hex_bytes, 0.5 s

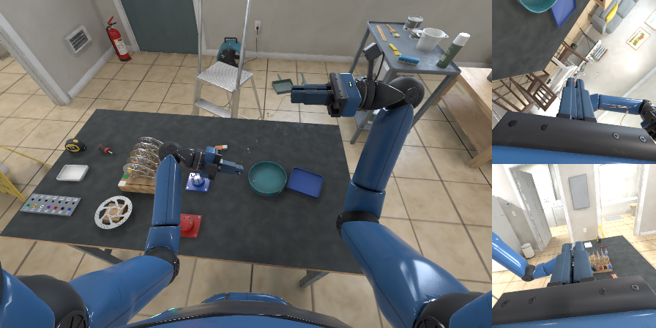R 113 300 413, -100 4 7, 7 0 100, 8. L -23 601 416, 94 34 -4, 32 -85 42, 2. Base. Camera 1642, 0 81 59, 100 0 0

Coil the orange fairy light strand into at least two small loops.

8047C4801800800800FFF83980F7FE800800800FB4800800800
